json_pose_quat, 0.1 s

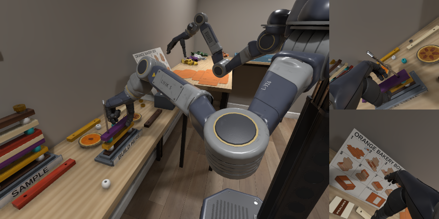R 569 -386 254, 9 -4 -99, 99 -7 10, 96, tips 15 -12 123, 21 106 124, 4 106 125, -13 107 122, -28 104 102. L 581 251 98, 6 1 -100, -100 -5 -6, 36, tips 14 -21 124, 24 -72 125, 6 -72 125, -10 -41 64, -21 -39 59. Base. Camera 258 695 412, 30 -84 -44, -94 -34 2
{"right": {"position": [0.569, -0.386, 0.254], "rotation": [0.046, 0.731, 0.680, 0.021], "gripper": 0.096, "thumb": [0.015, -0.012, 0.123], "index": [0.021, 0.106, 0.124], "middle": [0.004, 0.106, 0.125], "ring": [-0.013, 0.107, 0.122], "little": [-0.028, 0.104, 0.102]}, "left": {"position": [0.581, 0.251, 0.098], "rotation": [0.027, -0.723, 0.690, -0.019], "gripper": 0.036, "thumb": [0.014, -0.021, 0.124], "index": [0.024, -0.072, 0.125], "middle": [0.006, -0.072, 0.125], "ring": [-0.010, -0.041, 0.064], "little": [-0.021, -0.039, 0.059]}, "base": [0.000, 0.000, 0.000]}

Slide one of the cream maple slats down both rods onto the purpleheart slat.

{"left": {"position": [0.585, 0.247, 0.123], "rotation": [0.017, -0.718, 0.695, -0.012], "thumb": [0.015, -0.021, 0.124], "index": [0.024, -0.073, 0.125], "ring": [-0.010, -0.041, 0.065]}}
